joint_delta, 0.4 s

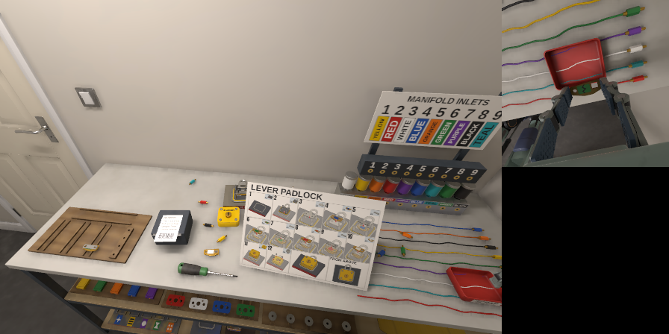R joints 77 69 44 59 -45 67 -38, 385 -545 116, 0 0 -100, 2 -100 0, 54. Torso joints 445. Base. Camera 4 146 772, 77 10 -63, 13 -99 0

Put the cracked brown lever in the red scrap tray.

R459549473480495454544494 B500500500
